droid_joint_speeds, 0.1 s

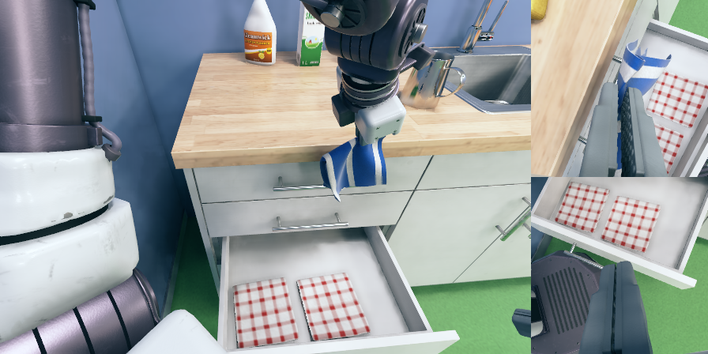R joints 88 55 -58 135 -71 18 -80, 405 -98 380, 11 64 -76, 99 -17 0, 0. L joints 160 20 -139 122 -47 15 -38, 517 168 476, 52 5 -86, -53 -77 -36, 6. Torso joints 477. Head 40 41. Camera 118 54 723, 57 49 -66, 65 -76 0

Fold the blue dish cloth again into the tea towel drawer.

[-0.02, -0.01, -0.02, 0.00, 0.01, -0.03, -0.01, 1.00, -0.01, 0.02, 0.02, 0.00, -0.02, 0.00, -0.01, 0.95, -0.088, 0.00, 0.00]
